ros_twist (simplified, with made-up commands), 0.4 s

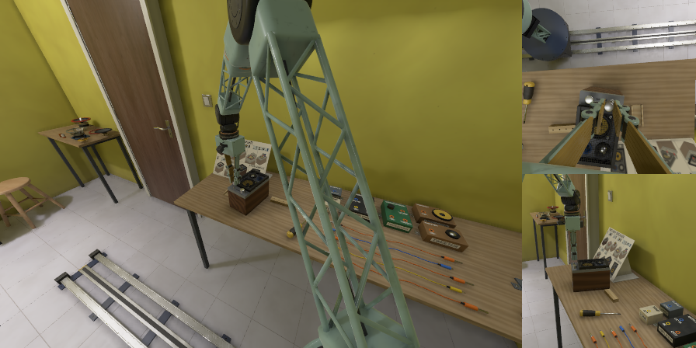R 819 -3 201, -1 -1 -100, 88 48 -1, 21. Base. Head -24 32. Camera 62 175 722, 77 -34 -54, -40 -92 0

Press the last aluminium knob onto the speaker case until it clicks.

twist: {linear: {x: 0.008, y: 0.011, z: -0.021}, angular: {x: -0.01, y: 0.01, z: 0.00}}
gripper: {position: 0.011}
cmd_vel: {linear: {x: 0.000, y: 0.000}, angular: {z: 0.000}}
head: {pan: 0.00, tilt: 0.00}
